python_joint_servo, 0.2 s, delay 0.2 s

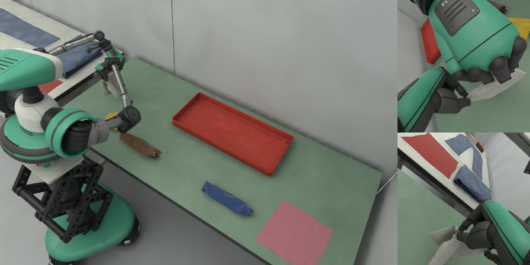R joints 67 3 -56 80 67 -69 -29, 499 170 163, 13 11 -99, 5 99 12, 0, tips 14 38 125, 17 51 126, 6 45 63, -10 43 56, -22 42 51. L joints 84 37 -70 67 101 -79 -67, 598 168 161, 12 11 -99, 3 99 12, 0, tips 15 -41 125, 16 -55 126, 6 -45 63, -10 -43 56, -22 -42 51. Torso joints 253. Base. Camera -315 -1026 1274, 55 36 -76, 58 -82 3
right.servo_j([1.168, 0.060, -0.976, 1.390, 1.166, -1.211, -0.513])
right.gripper.move(0.000)
right.move_thumb(0.014, 0.038, 0.125)
right.move_index(0.017, 0.051, 0.126)
right.move_middle(0.006, 0.045, 0.063)
right.move_ring(-0.010, 0.043, 0.056)
right.move_little(-0.022, 0.042, 0.051)
left.servo_j([1.473, 0.642, -1.215, 1.171, 1.755, -1.385, -1.172])
left.gripper.move(0.000)
left.move_thumb(0.015, -0.041, 0.125)
left.move_index(0.016, -0.055, 0.126)
left.move_middle(0.006, -0.045, 0.063)
left.move_ring(-0.010, -0.043, 0.056)
left.move_little(-0.022, -0.042, 0.051)
torso.move(0.253)
base.move(0.000, 0.000, 0.000)

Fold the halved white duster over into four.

right.servo_j([1.061, 0.116, -0.924, 1.445, 1.235, -1.062, -0.600])
right.move_thumb(0.021, 0.077, 0.103)
right.move_index(0.026, 0.013, 0.101)
right.move_middle(0.006, 0.044, 0.063)
left.servo_j([1.511, 0.630, -1.275, 1.160, 1.735, -1.389, -1.160])
left.move_thumb(0.020, -0.082, 0.101)
left.move_index(0.025, -0.016, 0.102)
left.move_little(-0.021, -0.041, 0.052)
